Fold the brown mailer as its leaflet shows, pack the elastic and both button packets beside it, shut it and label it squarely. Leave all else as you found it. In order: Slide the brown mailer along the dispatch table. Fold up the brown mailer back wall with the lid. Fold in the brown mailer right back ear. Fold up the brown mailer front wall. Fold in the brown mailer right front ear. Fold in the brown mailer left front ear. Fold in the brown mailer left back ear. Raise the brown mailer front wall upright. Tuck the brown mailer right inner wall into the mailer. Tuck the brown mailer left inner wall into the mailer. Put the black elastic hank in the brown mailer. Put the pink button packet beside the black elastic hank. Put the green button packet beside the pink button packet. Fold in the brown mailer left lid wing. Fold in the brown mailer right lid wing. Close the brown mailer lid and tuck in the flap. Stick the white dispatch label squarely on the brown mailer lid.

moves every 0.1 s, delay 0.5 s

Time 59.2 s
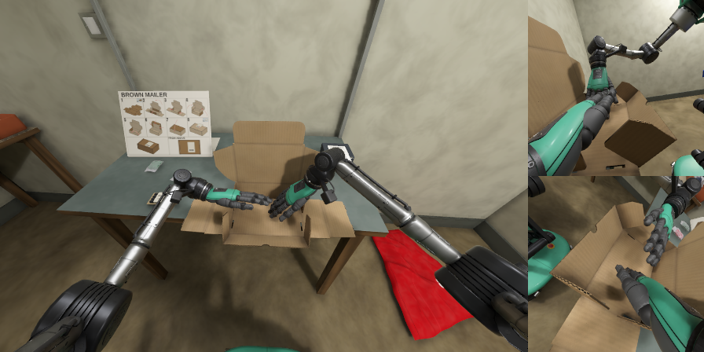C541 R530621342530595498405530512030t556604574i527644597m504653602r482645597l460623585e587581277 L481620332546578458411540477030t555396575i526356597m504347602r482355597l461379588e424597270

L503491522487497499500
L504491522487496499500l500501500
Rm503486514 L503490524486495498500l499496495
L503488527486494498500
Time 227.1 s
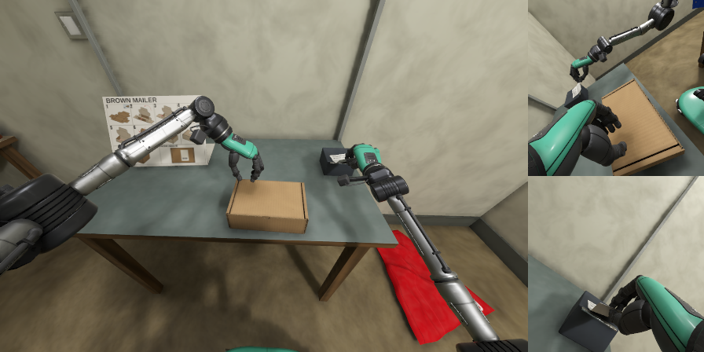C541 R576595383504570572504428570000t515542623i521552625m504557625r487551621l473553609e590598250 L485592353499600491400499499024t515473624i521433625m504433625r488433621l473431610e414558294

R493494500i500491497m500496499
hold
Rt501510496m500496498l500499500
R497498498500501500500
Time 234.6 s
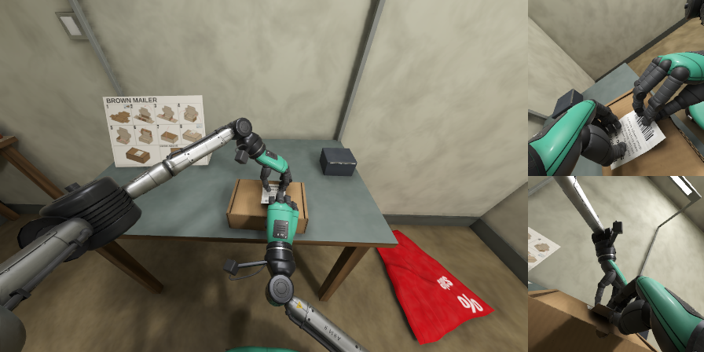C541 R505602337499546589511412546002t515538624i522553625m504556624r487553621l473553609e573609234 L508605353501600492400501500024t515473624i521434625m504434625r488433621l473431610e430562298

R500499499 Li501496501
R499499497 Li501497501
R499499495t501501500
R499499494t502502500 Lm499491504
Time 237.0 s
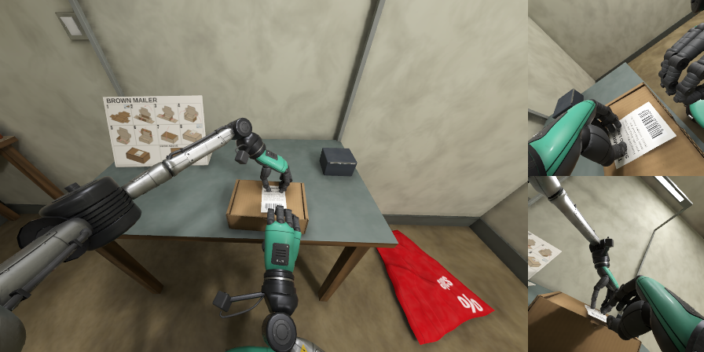C541 R503600321499546589511412546015t515531624i521562625m504562625r487563622l473565609e576609224 L508605354501600493400501500025t515473624i521433625m504433625r488433621l473431610e430562298

R501501503
Lm499488505
hold
hold
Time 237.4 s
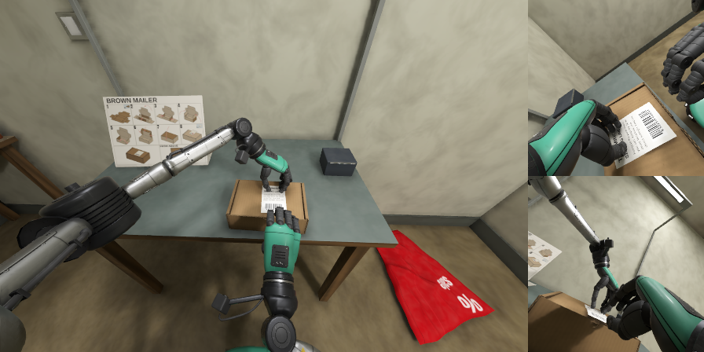C541 R503600321499546589511412546015t515531624i521562625m504562625r487563622l473565609e576609224 L508605354501600493400501500025t515473624i521433625m504433625r488433621l473431610e430562298

R511499499t500494500i500507500m500507500r500506500l500506500 L498503498
R521498497t500488500i500512500m500512500r501510500l500510500e521493496 L497497496498499500500
R529497496t500484500i500516500m500516500r501512500l500514500e528489494 L498495488498499499500
R532496496t500483500i500516500m500516500r500516500l500516500e530487493 L498495481499500498500m500492502
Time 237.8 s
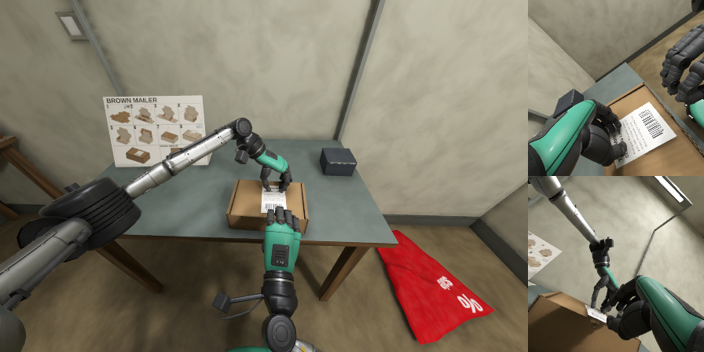C541 R503600321499546589511412546015t515531624i521562625m504562625r487563622l473565609e576609224 L508605354501600493400501500025t515473624i521433625m504433625r488433621l473431610e430562298

R539496499r500513500e535482493 L497498480500500498500m501499499
R545496503e540477495 L497503483500500498500m501509496
R549496507e541472496 L499509491m500510496
R549496510e539469498 L500512497m500508497
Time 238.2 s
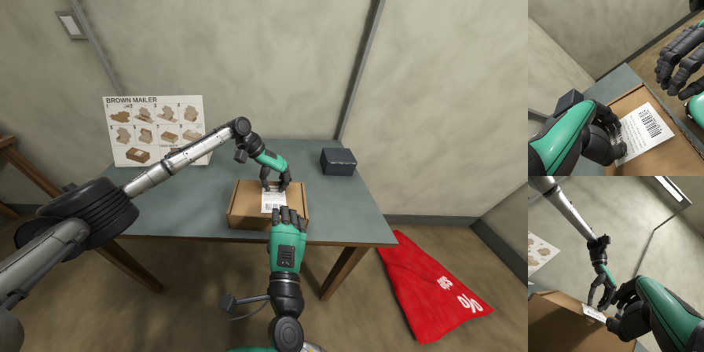C541 R509600320499547589511412546032t515523624i521571625m504571625r488570622l473573610e583606222 L507603352502600492400501499028t515473624i521433625m503426629r488433621l473431610e427562297

R547495515e535469502 L500509500m500504499
R545494519 L499507500
R544493522 L499506500499500500500t500496499i500501500m500501500
R544493523 L499504500t501490498i499504499m500502499
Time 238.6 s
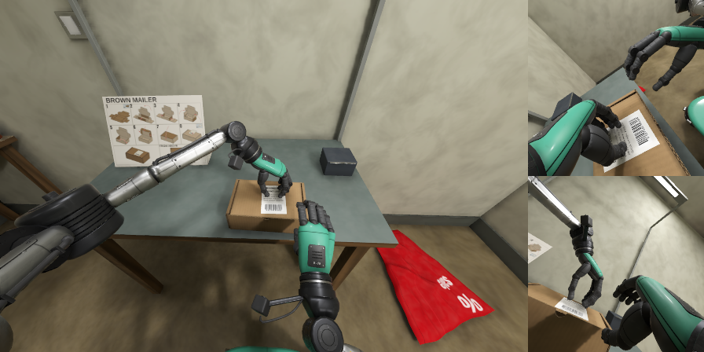C541 R526598321499547588511412547059t515509624i521584625m504584625r488584622l473586609e599597220 L506603345504600492400504499028t515473624i521433625m504427627r488433621l473431610e421565294

R545493522500500500500 L499497499t501485496i499506499m500504499
R542494520 L499491496
R526495513 L499490487t499509502i500497501m500500501
R510498505 L498496478m500498501
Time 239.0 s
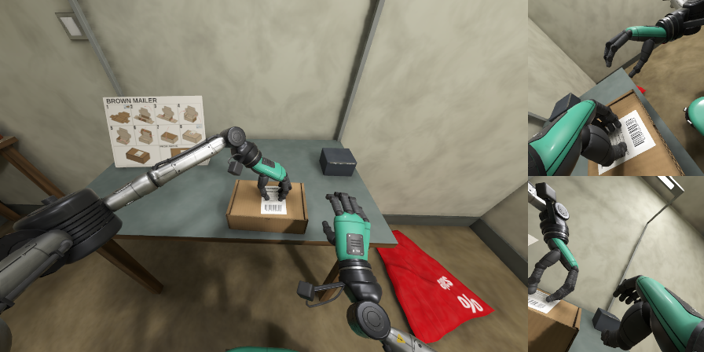C541 R546596328499547588511412547060t515509624i521584625m504584625r488585622l473586609e613584222 L506605345505600492400505499026t515473624i521433625m504432625r488433621l473431610e421565295

L498503479t499511503
L499507488
L500511495
R500500500 L500511499
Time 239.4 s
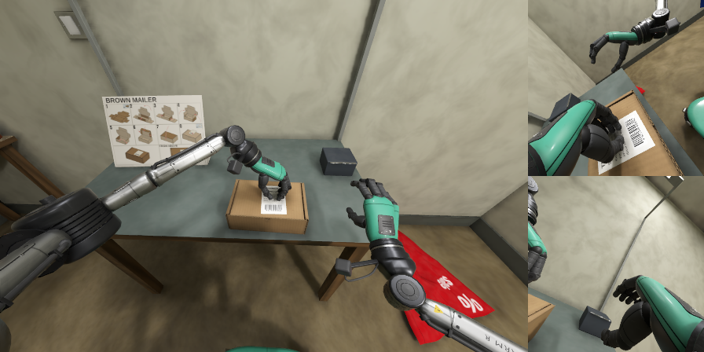C541 R564593336498547588511412547060t515509624i521584625m504584625r488585622l473586609e620572223 L506603343505600491400505499008t516460621i520439624m504435624r488433621l473431610e419565293

L500508499
hold
hold
L500507500
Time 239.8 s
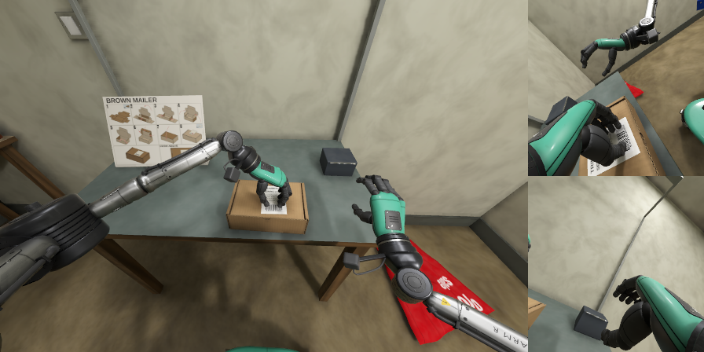C541 R565593337499547588512412547060t515509624i521584625m504584625r488585622l473586609e621572223 L506604336505600492400505499024t515473624i521434625m504433625r488433621l473431610e416567291

hold
Lt501500500
hold
Lm500499501
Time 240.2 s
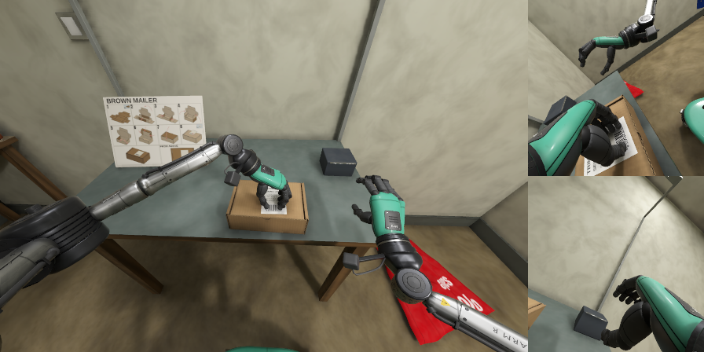C541 R565593337499547588512412547060t515509624i521584625m504584625r488585622l473586609e620572223 L506605336505600492400504499024t514473624i521434625m504433625r488433621l473431610e416567291

L500505500t501504501i500496500m500496501r500497500l500497499
L500498500t502511501i500490500m500489501r500491500l500491500e498496501
L497489500t502518500i500486500m500484500r500487500l500488500
L486478503t501521499i500486500m500481499r500487500l500489500
L473471505t499510499m500490499r500491500
L464469507t499502500m500497500l500495500
L461468508t499497500
L460469507m500502500
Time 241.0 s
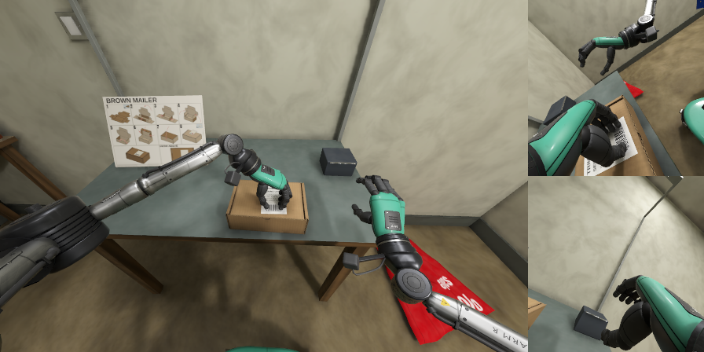C541 R565593337499547588512412547060t515509624i521584625m504584625r488585622l473586609e620572223 L506604336504600491400504499037t516479625i521427625m504427626r488427621l473424610e415566292

L459473507499500500500t500499500m500501500
L456480506
L452487505e478490486
L450492504e478490485
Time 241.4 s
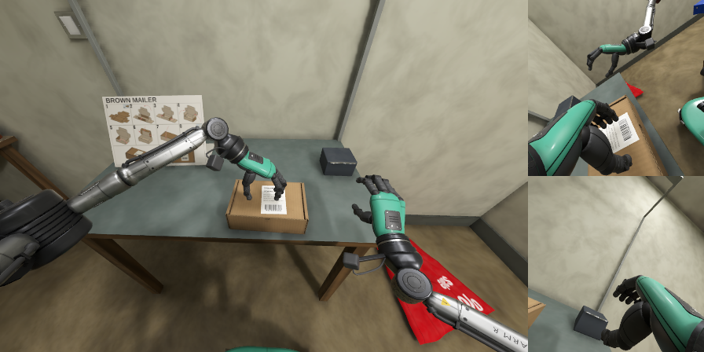C541 R565593337499547588512412547060t515509624i521584625m504584625r488585622l473586609e620572223 L494593338505600492400505499062t515493624i521416625m504414625r488416622l473414609e408561290

L450493504
L451493504
L454493503
L470495502
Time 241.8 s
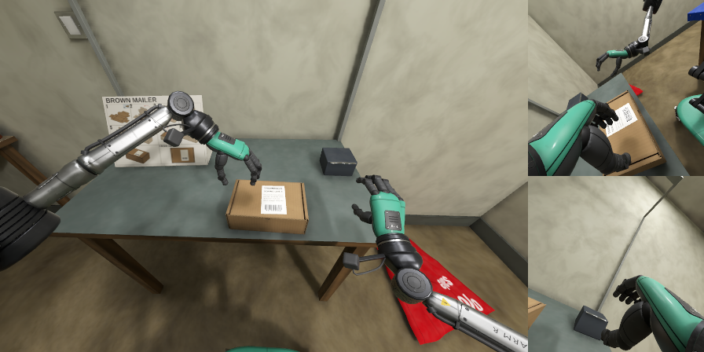C541 R565593337499547588512412547060t515509624i521584625m504584625r488585622l473586609e620572223 L477583341505600492400505499060t515491624i521416625m504415625r488416621l473414610e399557285

hold
L499500500500500500500
L501500500
hold
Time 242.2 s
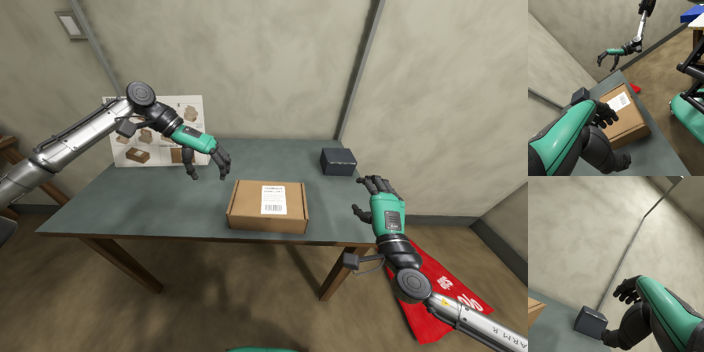C541 R565593337499547588512412547060t515509624i521584625m504584625r488585622l473586609e620572223 L456580342505600492400505499060t515491624i521416625m504415625r488416621l473414610e392554279

hold
hold
hold
hold
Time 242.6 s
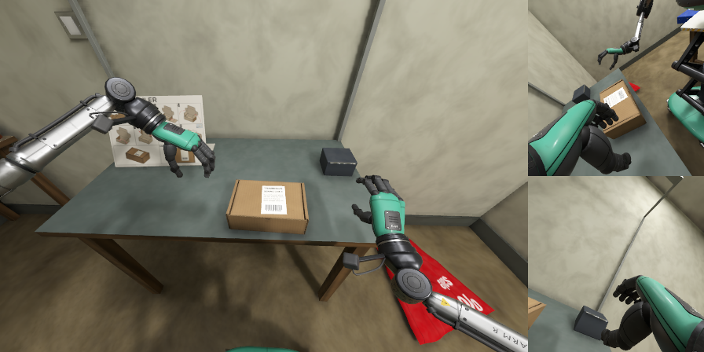C541 R565593337499547588512412547060t515509624i521584625m504584625r488585622l473586609e620572223 L451579343505600492400505499060t515491624i521416625m504415625r488416621l473414610e391554278

hold
hold
hold
hold
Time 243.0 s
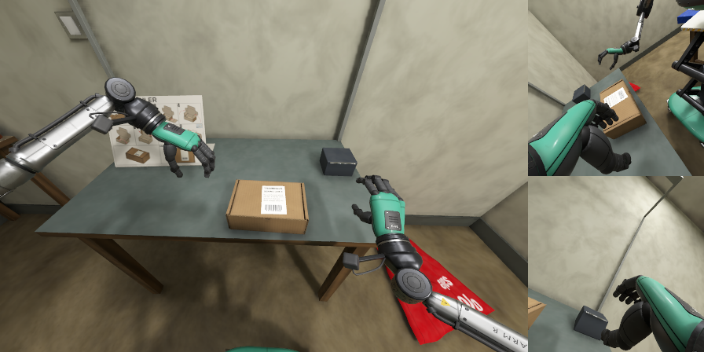C541 R565593337499547588512412547060t515509624i521584625m504584625r488585622l473586609e620572223 L451579343505600492400505499060t515491624i521416625m504415625r488416621l473414610e391554278

hold
hold
hold
hold
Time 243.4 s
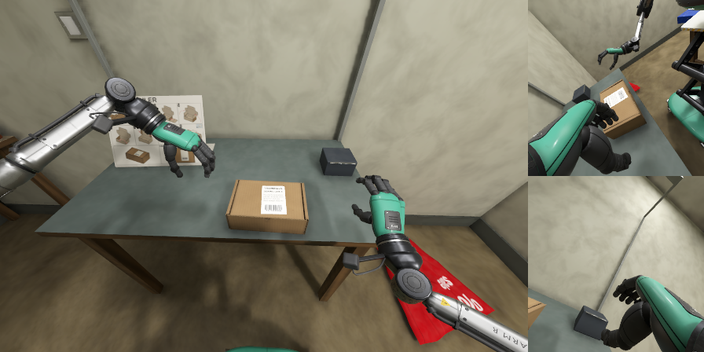C541 R565593337499547588512412547060t515509624i521584625m504584625r488585622l473586609e620572223 L451579343505600492400505499060t515491624i521416625m504415625r488416621l473414610e391554278

done
